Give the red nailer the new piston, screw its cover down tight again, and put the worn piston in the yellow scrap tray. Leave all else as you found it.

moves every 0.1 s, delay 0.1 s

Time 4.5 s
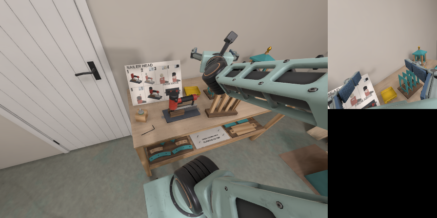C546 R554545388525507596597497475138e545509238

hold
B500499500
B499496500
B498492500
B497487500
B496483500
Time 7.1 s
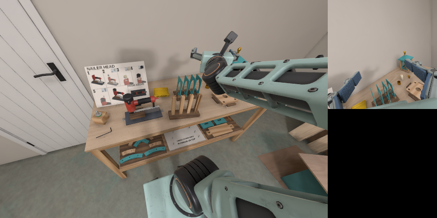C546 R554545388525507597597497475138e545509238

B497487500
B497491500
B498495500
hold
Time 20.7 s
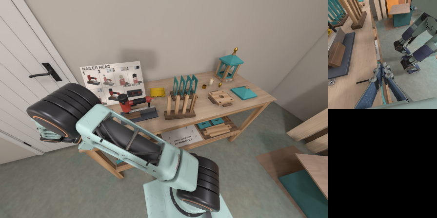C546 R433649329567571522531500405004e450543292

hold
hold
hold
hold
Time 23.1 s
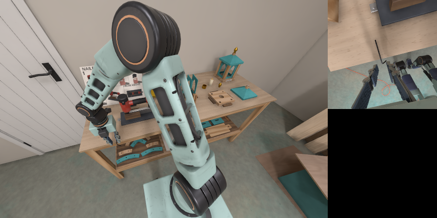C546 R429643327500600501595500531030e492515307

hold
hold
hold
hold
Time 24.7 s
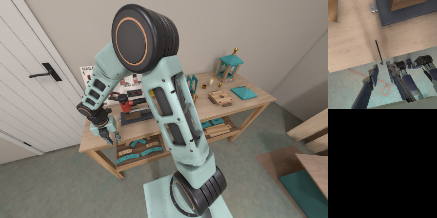C546 R429644328500600500595500530030e491516308

R499503503
R499503503500500499500
R499503503
R499504503
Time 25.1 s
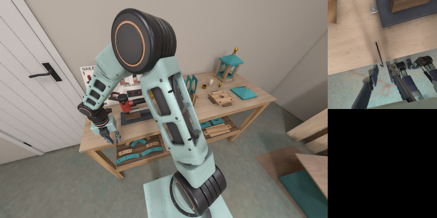C546 R428646330501600500595499530030e490517310

R500504503
R500504502
R500504501
R500503500
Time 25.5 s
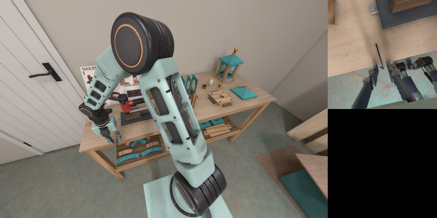C546 R428647331501600500595499530030e489518311

R500503500
R500503500
R500503500
R500503500
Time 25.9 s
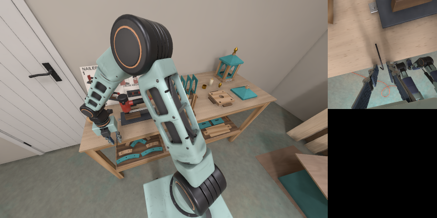C546 R428649331501600500595499530030e489518311

R500503499
R500500500
hold
hold
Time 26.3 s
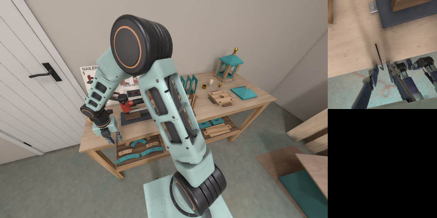C546 R428649331501600500595499530030e489519311

hold
hold
hold
R501500496
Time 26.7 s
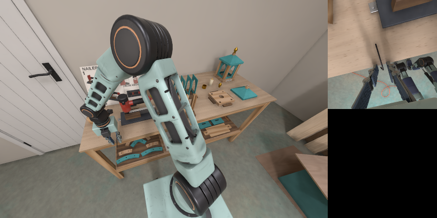C546 R428649331501600500595499530030e489519312

R502499494
R502499493
R501500495
R500502497
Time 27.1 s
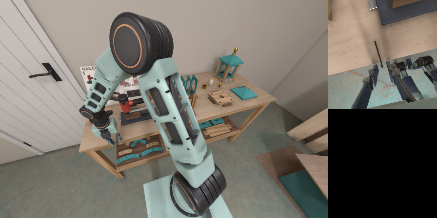C546 R429649329501600500595499530030e489518310

R500504500
R501507500
R500508500
R500505500
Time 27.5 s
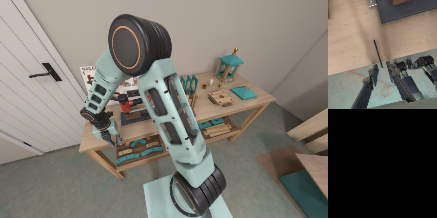C546 R429651328501600500595499530030e488518311

hold
hold
R500500500
hold
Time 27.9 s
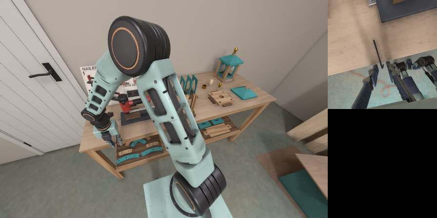C546 R429652328501600500595499530030e487519311

hold
R500500500499500500470
hold
hold
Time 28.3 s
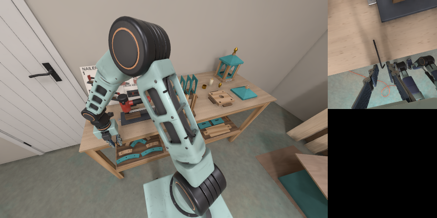C546 R429652328501600500595499530029e488519312

hold
hold
hold
hold
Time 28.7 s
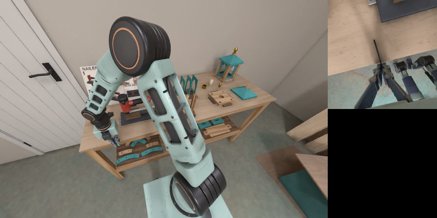C546 R429652328501600499595499530003e488519312

hold
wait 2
R500492500
R500482500500501500500
R500471500501506500500
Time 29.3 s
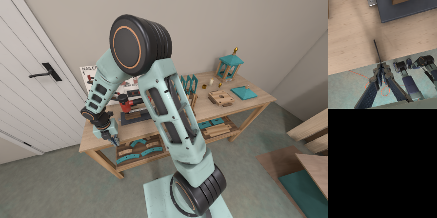C546 R429649328501600499595500530003e488519311

R500465500500513500500
R500465500500529500500
R501468501500545500500
R500470500500551499500
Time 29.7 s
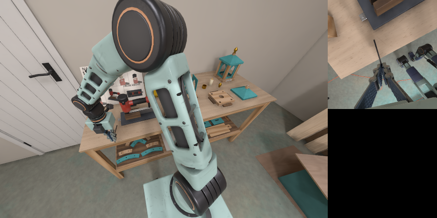C546 R429636328500600500600500506003e494512304

R500469500500552500500
R500469500500553500500
R500470500499553500500
R500470501499553500500
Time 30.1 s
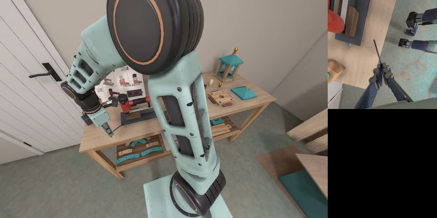C546 R429621328500600500567500426003e497508295

R501471502500551499500
R500469502500552499500
R500470503500552500500
R501470506500553500500
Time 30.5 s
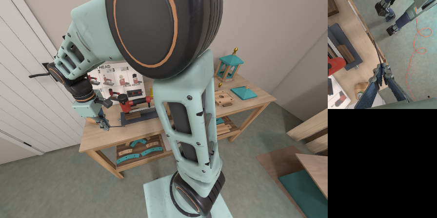C546 R429607329500600500494500400003e500506289

R502471507500552500500
R503472511500553500500
R503473513499552500500
R504475516499553500500
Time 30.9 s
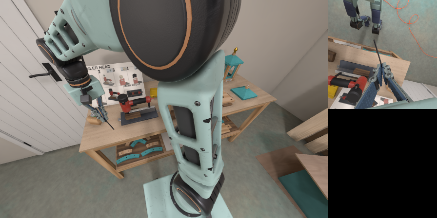C546 R430594333500600500424500435003e502504286

R505479519500553499500
R506483523500552499500
R506487527500552500500
R507493529500552500500
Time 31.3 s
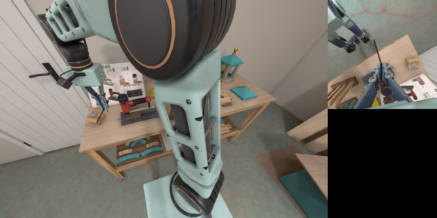C546 R433585342500600499400500510003e501505287

R507497529500552500500
R507500529500552500500
R508501530501552500500
R508503530501553500500
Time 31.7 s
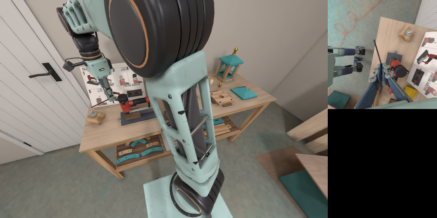C546 R436584355500600499437501578003e498507292

R507505529500553500500
R507510527500553500500
R506513522500548500500
R503509513500530500500
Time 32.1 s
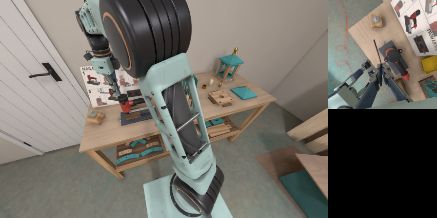C546 R439587366499600499503501600003e493510297

R500503504501510500500
R500500500
R501499500
hold
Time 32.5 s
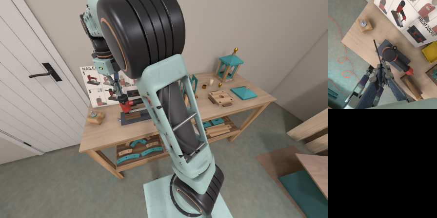C546 R439589369499600500530500595003e491511298

hold
hold
R499507501
R499515503500500499500
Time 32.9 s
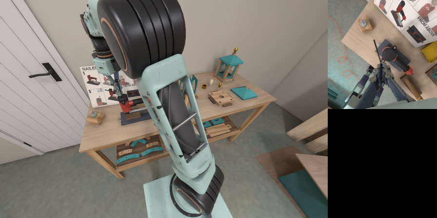C546 R440589370499600500529500596003e491511298

R499518504
R499516503
R500510502
hold
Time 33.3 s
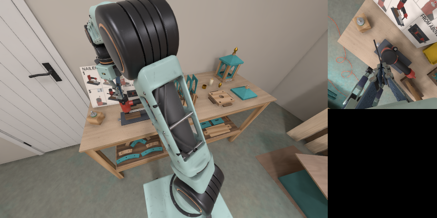C546 R439596371500600500529500596003e490513300

R500499500
hold
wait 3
R500501500
R500502500
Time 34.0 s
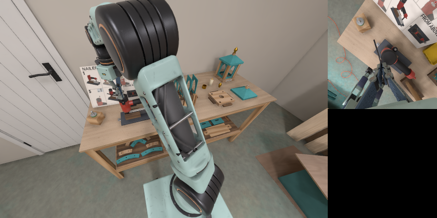C546 R439596371500600500529500596003e489513300

R500503500
R500502500
R500502500
R500502500
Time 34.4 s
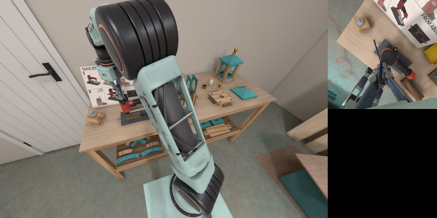C546 R439597371500600500529500596003e489513300

R500502500
R500502500
R500503500
R500500500
hold
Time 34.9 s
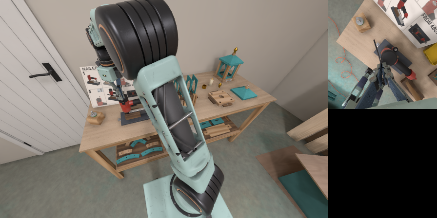C546 R439598371500600500529500596003e489513300

hold
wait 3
R499501500500499500500
R499501500500498500500
R499502499500497500500
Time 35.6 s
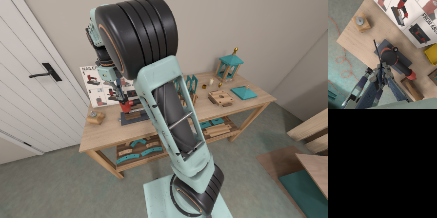C546 R439598371500600500529500596003e489513300

R499502498500497500500
R499502497500497500500
R500502497
R501501499499498500500
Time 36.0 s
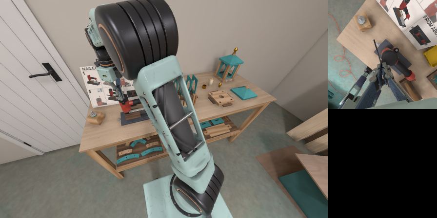C546 R439598371500600500525500597003e489513300

R502501500499497500500
R501501501499497500500
R500501502500497500500
R499501501
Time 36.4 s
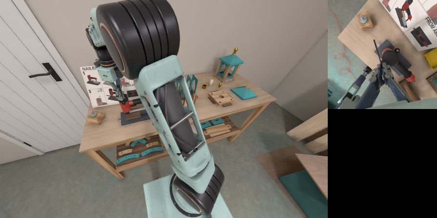C546 R439598371500600500521500598003e490513300

R498501500500498500500
R498501499500497500500
R499500498501497500500
R501500498501497500500
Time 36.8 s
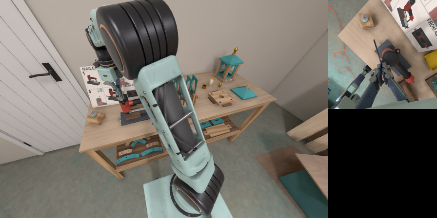C546 R439598371500600499518501598003e489513301

R502500499500497501500
R501501500499498500500
R500502500499498499500
hold
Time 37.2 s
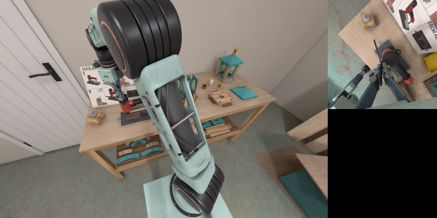C546 R439598370500600500514500599003e490512300

R500501500
hold
hold
R500501499500476500500
R500501499500451500500
